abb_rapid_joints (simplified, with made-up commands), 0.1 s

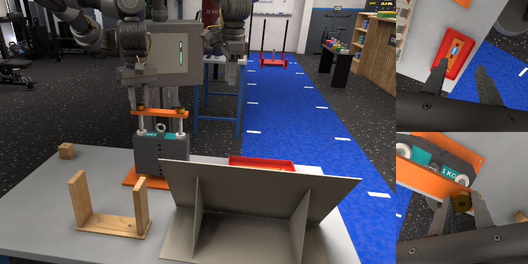R joints 124 15 -111 103 -71 30 158, 499 -111 277, 0 0 -100, 33 -95 0, 29. L joints 140 15 -128 96 -63 45 -111, 524 173 353, 0 0 -100, -99 11 0, 43. Torso joints 775. Base. Camera 1349 -108 591, -88 19 -44, 21 98 1
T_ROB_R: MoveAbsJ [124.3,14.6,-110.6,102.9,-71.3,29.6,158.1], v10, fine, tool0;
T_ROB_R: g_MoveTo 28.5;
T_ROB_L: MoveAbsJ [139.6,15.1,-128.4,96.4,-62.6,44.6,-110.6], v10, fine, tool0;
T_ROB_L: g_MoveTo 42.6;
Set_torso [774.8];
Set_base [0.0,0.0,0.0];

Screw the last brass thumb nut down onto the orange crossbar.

T_ROB_R: MoveAbsJ [125.4,14.6,-112.4,103.4,-69.3,30.2,133.1], v80, fine, tool0;
T_ROB_R: g_MoveTo 43.5;
T_ROB_L: MoveAbsJ [139.6,15.0,-128.3,96.4,-62.6,44.6,-110.5], v10, fine, tool0;
Set_base [0.1,0.0,0.0];
